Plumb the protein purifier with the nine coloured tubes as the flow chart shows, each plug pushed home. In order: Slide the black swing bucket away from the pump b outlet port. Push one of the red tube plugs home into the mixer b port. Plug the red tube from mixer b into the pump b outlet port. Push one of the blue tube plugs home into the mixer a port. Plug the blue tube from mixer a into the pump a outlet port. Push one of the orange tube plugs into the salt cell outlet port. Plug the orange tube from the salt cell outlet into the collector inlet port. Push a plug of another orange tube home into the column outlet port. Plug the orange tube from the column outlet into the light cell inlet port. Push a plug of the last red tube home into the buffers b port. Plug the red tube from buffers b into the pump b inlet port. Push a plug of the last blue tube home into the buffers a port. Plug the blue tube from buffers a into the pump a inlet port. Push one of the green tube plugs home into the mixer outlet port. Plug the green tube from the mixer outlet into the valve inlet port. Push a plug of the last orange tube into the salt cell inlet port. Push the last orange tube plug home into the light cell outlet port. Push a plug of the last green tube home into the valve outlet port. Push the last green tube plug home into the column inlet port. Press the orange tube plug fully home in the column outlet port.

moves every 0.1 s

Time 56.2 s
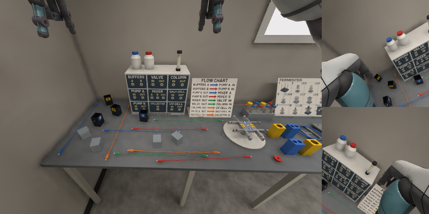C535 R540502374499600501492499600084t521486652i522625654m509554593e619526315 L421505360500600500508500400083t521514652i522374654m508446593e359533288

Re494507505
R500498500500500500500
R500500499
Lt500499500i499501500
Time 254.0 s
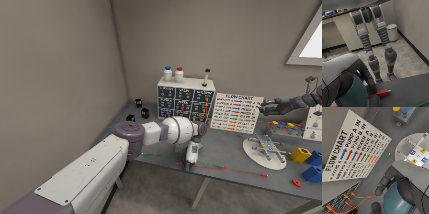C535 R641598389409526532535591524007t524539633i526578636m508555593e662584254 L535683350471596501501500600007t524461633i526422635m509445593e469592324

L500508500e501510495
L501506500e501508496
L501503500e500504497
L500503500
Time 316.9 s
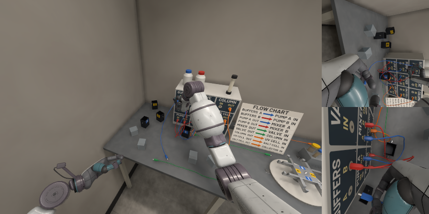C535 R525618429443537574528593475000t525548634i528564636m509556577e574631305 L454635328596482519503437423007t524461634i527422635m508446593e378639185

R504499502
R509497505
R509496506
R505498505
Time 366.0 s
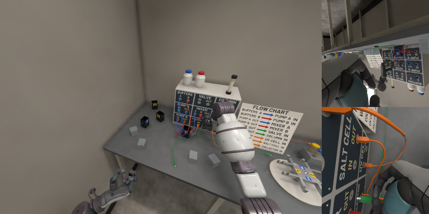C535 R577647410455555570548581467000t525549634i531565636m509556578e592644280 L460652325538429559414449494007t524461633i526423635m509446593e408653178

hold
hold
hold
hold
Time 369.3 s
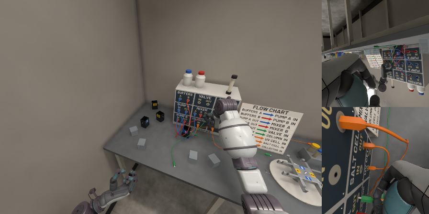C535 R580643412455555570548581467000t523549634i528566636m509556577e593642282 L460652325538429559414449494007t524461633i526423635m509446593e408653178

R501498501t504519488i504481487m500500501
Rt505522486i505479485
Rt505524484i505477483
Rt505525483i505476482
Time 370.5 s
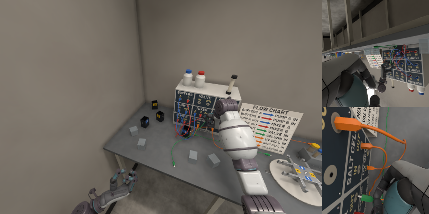C535 R580643411455555570548581467000t523549634i527566636m509557576e593643281 L460652325538429559414449494007t524461633i526423635m509446593e408653178

Rm500499502
hold
R499500500
R497502501
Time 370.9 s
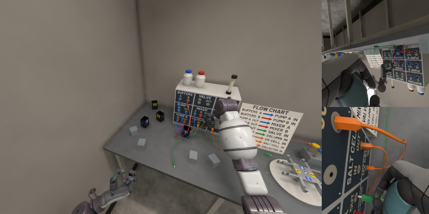C535 R580643411455555570548581467000t523549634i528566636m509556578e593643281 L460652325538429559414449494007t524461633i526423635m509446593e408653178

R496504503
R498503504
R500501504
R502500503
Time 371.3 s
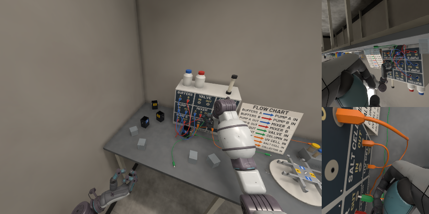C535 R579644412455555570548581467000t523549634i528566636m509556578e592643282 L460652325538429559414449494007t524461633i526423635m509446593e408653178

R502500503
hold
R501498501
R503497501t503513493i503487492m500500501e505497501
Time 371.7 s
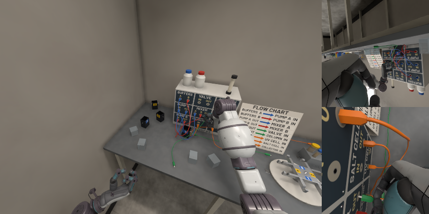C535 R579644413455555570548581467000t523549634i528566636m509556578e592642283 L460652325538429559414449494007t524461633i526423635m509446593e409653178

R506495500t503514492i503486491m500500502
hold
R503498501t503515492m500499502
Rt503515491i503485490m500499502
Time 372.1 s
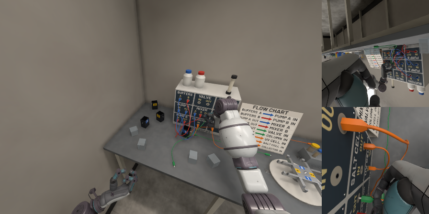C535 R580643412455555570548581467000t523549634i528566636m509555580e594642283 L460652325538429559414449494007t524461633i526423635m509446593e408653178

Rt503516491i503484490m500499502
Ri503484489m500500502
Rt503517490i503483489
R502500504
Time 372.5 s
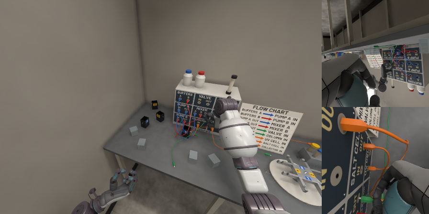C535 R581643412455555570548581467000t523549634i528566636m509555582e594642283 L460652325538429559414449494007t524461633i526423635m509446593e408653178

R503500507t503518489i503482488
R504500509t504518489
R506500511m500500499
R507501513t504519488i504481487
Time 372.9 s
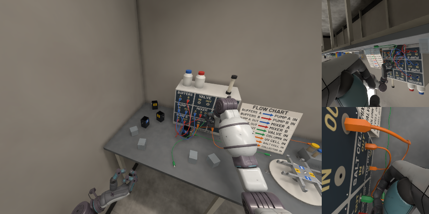C535 R581643414455555570548581467000t523550634i528566636m509555582e594641284 L460652325538429559414449494007t524461633i526423635m509446593e409653179

R508501515
R507502515t505520488i504480486
Rm500500499
Rt506520488i505479486
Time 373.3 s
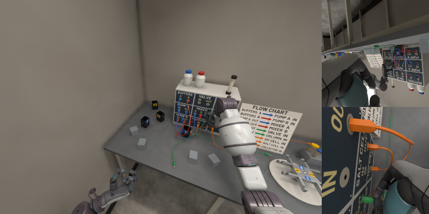C535 R582643416455555570548581467000t522551633i527567636m509555581e594641286 L460652326538429559414449494007t524461633i526423635m509446593e409653179

Ri505478485
Rt506521487
R504500509
R502500504t506522486i505477484m500500499
R500501501t506520487i505479485m500501500
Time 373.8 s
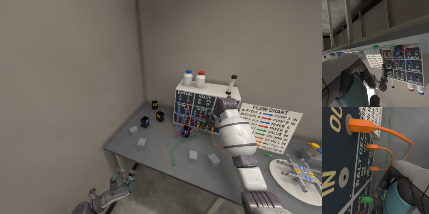C535 R582643415456555571548581467000t522551633i527566636m509555580e594641284 L460652325538429559414449494007t524461633i526423635m509446593e409653178

R500500501t504509493i502490492m500499504
R500500501t503495498i500505497m500498509
Rt502489500i499511499m500499510
Rt503488501i499512500
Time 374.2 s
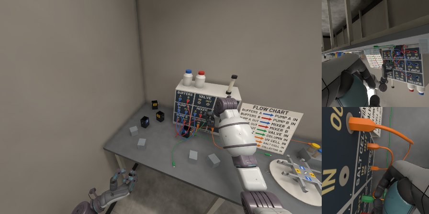C535 R581643415455555571548581467000t524544632i527573634m509554590e593641284 L460652325538429559414449494007t524461633i526423635m509446593e409653178

Rt502489502m500501504
Rt500496501i499502501
Rt500500501m500500502
Ri500499500
Rt500501500
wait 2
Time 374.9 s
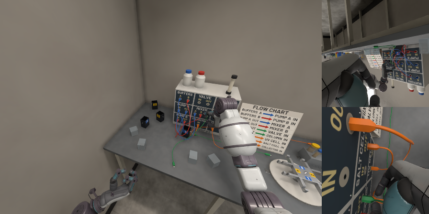C535 R581643414455555570548581467007t524539633i526577635m509554593e593641284 L460652325538429560414449494007t524461633i526423635m509446593e408653178

R502498499
R506495498
R506491492
R501488481
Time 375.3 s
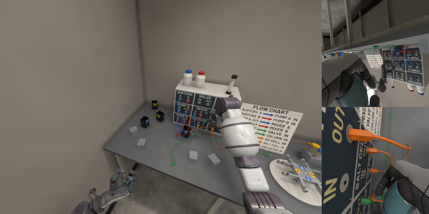C535 R583641412455555570548581467007t524539633i526577635m509554593e594641283 L460652325538429559414449494007t524461633i526423635m509446593e408653178

R495487471500497500500e508507484
R491486464501492500500e513508478
R490488462502487500500e515508474
R489492465503483500500e515506474
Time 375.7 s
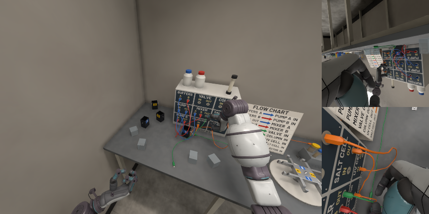C535 R579635397447554565553581475007t524539633i526577635m509554593e599644274 L460652325538429559414449494007t524461633i526423635m509446593e408653178

R489495469503481499500e516504475
R489497472504481499500e516503475
R489498473505481499500
R490499474505481499500
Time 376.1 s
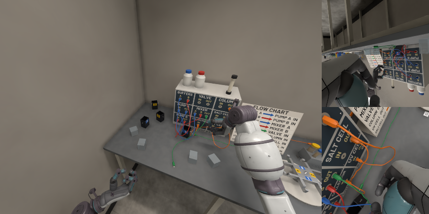C535 R574634385434552554558581493007t524539633i526577635m509554593e606646263 L460652325538429559414449494007t524461633i526423635m509446593e408653178

R490500476505481499500
R489500478506481499500
R488501480506482499500
R487502481506482498500
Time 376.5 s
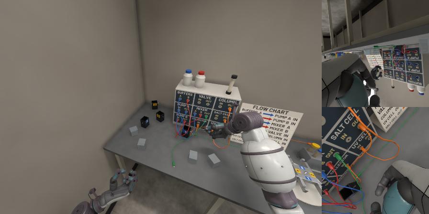C535 R569634375423550538559579516007t524539633i526577635m509554593e611646254 L460652325538429559414449494007t524461633i526423635m509446593e408653178

R487502482506482498500
R486502484507482498500
R486504485507483498500
R485504486507483497500
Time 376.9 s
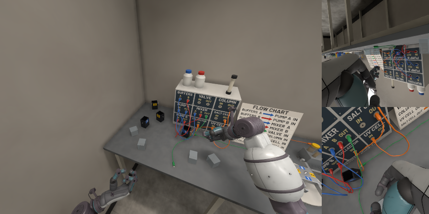C535 R562636366416551520555573541007t524539633i526577635m509554593e615646247 L460652325538429559414449494007t524461633i526423635m509446593e408653178

R485504487507483497500
R485503488507483497500
R485504489507483497500
R484504491507482497500
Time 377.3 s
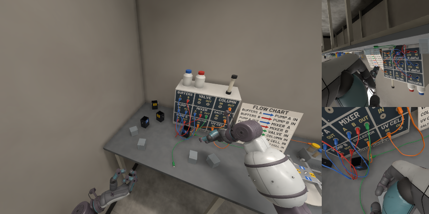C535 R555637360416554504545565561007t524539633i526577635m509554593e618645244 L460652325538429559414449494007t524461633i526423635m509446593e408653178

R484505492507482497500
R484505492507483498500
R485504492507483498500
R485504492507483497500
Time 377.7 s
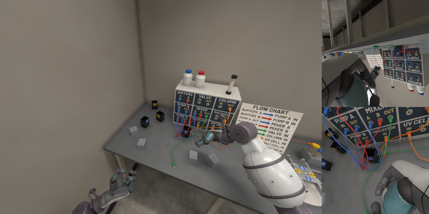C535 R548640356420558488529556578007t524539633i526577635m509554593e621643244 L460652325538429559414449494007t524461633i526423635m509446593e408653178

R485504494507483497500
R484505494507483497500
R484505495507483497500
R485505495507483497500
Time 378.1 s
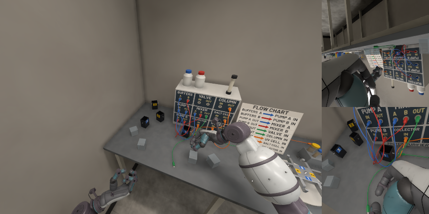C535 R542642353427564475511546588007t524539633i526577635m509554593e622641246 L460652325538429559414449494007t524461633i526423635m509446593e408653178

R486505495507483497500
R485506496507483498500
R485506496507483498500
R485506497507483498500
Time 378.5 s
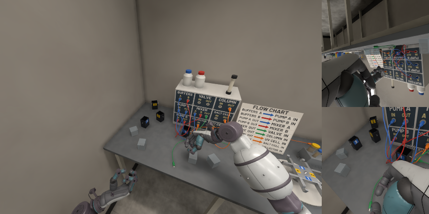C535 R536645351438570465489536593007t524539633i526577635m509554593e623640250 L460652325538429560414449494007t524461633i526423635m509446593e408653178

R485506497507483498500
R485507497506483498500
R486507498506482498500
R486508500507482498500
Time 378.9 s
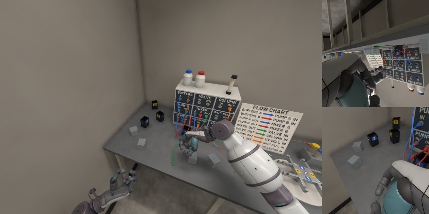C535 R531648350449575458469529590007t524539633i526577635m509554593e622639256 L460652325538429559414449494007t524461633i526423635m509446593e408653178

R487508501507483499500
R487509501506483499500
R488509502506482499500
R489510504506482499500
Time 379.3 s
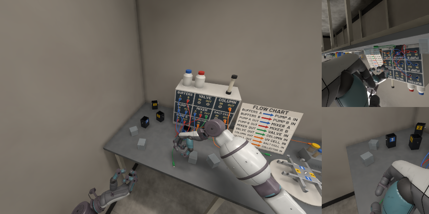C535 R525652350464581454444521580007t524539633i526577635m509554593e619638263 L460652325538429559414449494007t524461633i526423635m509446593e408653178

R491510505506483499500
R492510506506483500500
R493510507506482500500
R493510508506482500500
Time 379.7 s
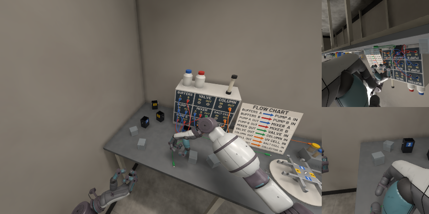C535 R522657353477585453425515564007t524539633i526577635m509554593e615637271 L460652325538429560414449494007t524461633i526423635m509446593e408653178

R494510508506482500500
R494511507506482501500
R494511506506482501500
R495511506505482501500
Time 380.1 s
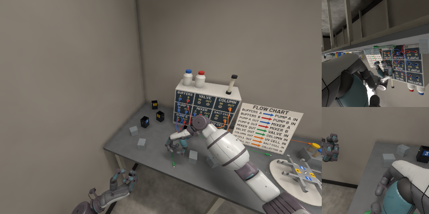C535 R520662356488589456410509543007t524539633i526577635m509554593e611636278 L460652325538429560414449494007t524461633i526423635m509446593e408653178

R495512505505482501500
R496512505505482502500
R497513504505482502500
R497512504505482502500
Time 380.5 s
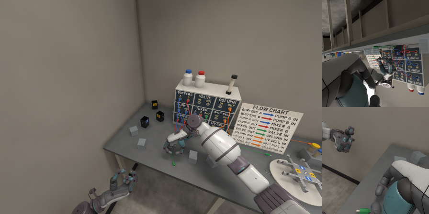C535 R519667358496592461402505521007t524539633i526577635m509554593e606634285 L460652325538429560414449494007t524461633i526423635m509446593e408653178

R497515502504485502500
R498519501502490502500
R500523500501495501500
R500521500
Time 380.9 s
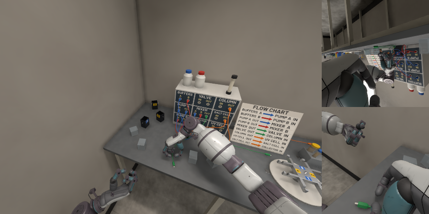C535 R519676359500593464400501504007t524539633i526577635m509554593e602635287 L460652325538429560414449494007t524461633i526423635m509446593e408653178

R500515500
hold
R500501500
hold
hold
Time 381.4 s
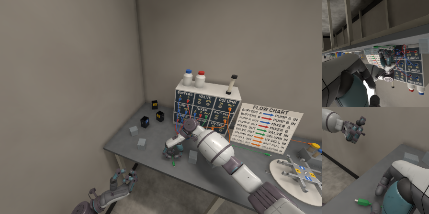C535 R518679359500593464400501505007t524539633i526577635m509554593e602636286 L460652325538429559414449494007t524461633i526423635m509446593e408653178

R501505495
R502511491
R501515492
R500513497
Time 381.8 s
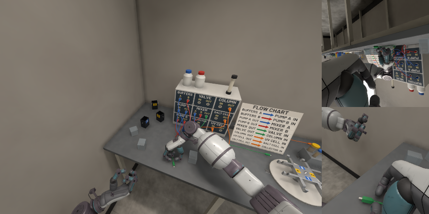C535 R519682356500593464400502505007t524539633i526577635m509554593e602637284 L460652325538429559414449494007t524461633i526423635m509446593e408653178

R500510500
R500506501
R500505501
Ri500499501
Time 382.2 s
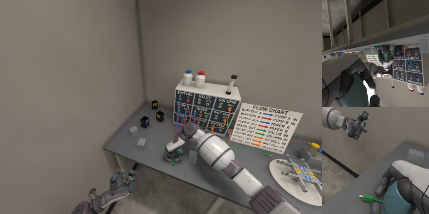C535 R519684357499593464400501505007t525539633i527577635m509554593e602637284 L460652325538429559414449494007t524461633i526423635m509446593e408653179

Rt499504501i500496501
hold
Ri500496500
Rt499503500i501496500
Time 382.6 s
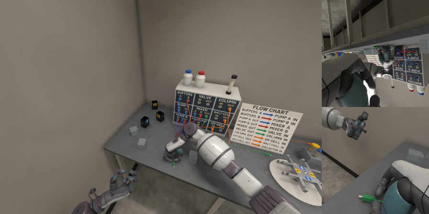C535 R519684357499593464400501505002t526542633i527573635m509554593e602637284 L460652325538429559414449494007t524461633i526423635m509446593e409653178

Ri500496500
Rt498502501i500496501
Rt498503501i500496501
Ri500496501
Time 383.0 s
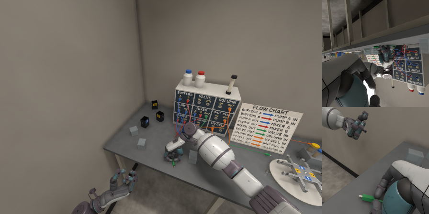C535 R519684357499593464400501505000t525544633i527569635m509554593e602637284 L460652325538429559414449494007t524461633i526423635m509446593e408653178

Rt499503500i501496500
Rt499503500i500496500
Rt499503501i501496500
Rt499503499i500497498m500500499
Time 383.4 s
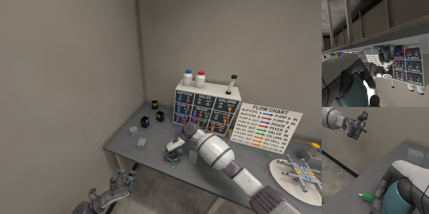C535 R519684357499593464400501505000t525546633i528566636m509554593e602637284 L460652325538429559414449494007t524461633i526423635m509446593e408653178

Rt501513494i503488493m500500497
R500505499t502521488i504480486m500499496
Rt503523487i505479485m500499496
R500503499m500500496
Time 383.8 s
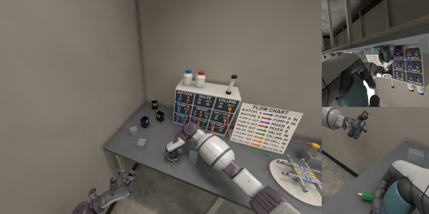C535 R519685356500593464400501505000t526548631i528563634m509553589e602637284 L460652325538429559414449494007t524461633i526423635m509446593e408653178

R500499499i504480487m500500496
R499494500m500500496
R500486500500501500500t502521488i504481487m500500496
R500480501t501518490i503483489m500500496
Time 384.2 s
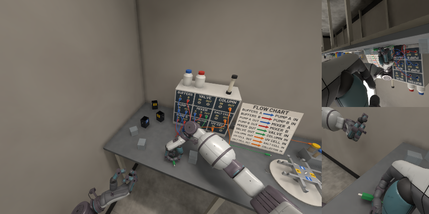C535 R519680356500593464400502506000t526548632i528564634m509554584e603637284 L460652325538429559414449494007t524461633i526423635m509446593e408653178

R500476500t501514493i503487492m500500496
R500476500t500511495i502490494m500500496
R500484500i502490494
Rt501509496i502491495m500502498
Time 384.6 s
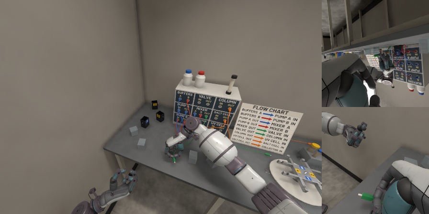C535 R519673356500593465400502506000t525548633i528563635m509554580e604635285 L460652325538429559414449494007t524461633i526423635m509446593e408653178

Rt500506498i501494497m500502500
Rt499503499i500496498m500501503
Rm500499505
Rt500504498m500499505
